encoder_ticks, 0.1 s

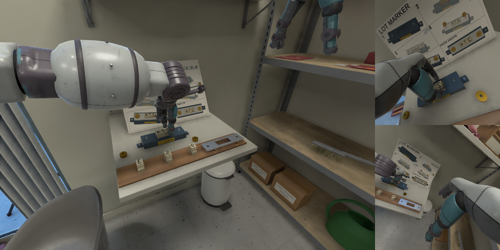R joints 149 75 -65 113 -89 101 -142, 594 -407 371, 0 0 -100, 100 0 0, 119, tips 21 -14 152, 30 130 154, 6 130 155. L joints 142 14 -105 93 66 -80 95, 825 -113 56, 2 1 -100, -98 -22 -2, 19, tips 21 -30 153, 23 -85 155, 8 -54 91. Torso joints 274. Camera 267 -27 396, 82 -26 -51, -30 -96 0
3739,2899,1310,3338,1032,3202,430,119,21,-14,152,30,130,154,6,130,155,3668,2205,856,3101,2802,1135,3128,19,21,-30,153,23,-85,155,8,-54,91,274

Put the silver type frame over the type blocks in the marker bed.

3738,2901,1310,3338,1032,3201,429,119,21,-14,152,30,130,154,6,130,155,3680,2186,874,3095,2819,1113,3128,17,21,-31,153,23,-85,155,8,-54,91,274
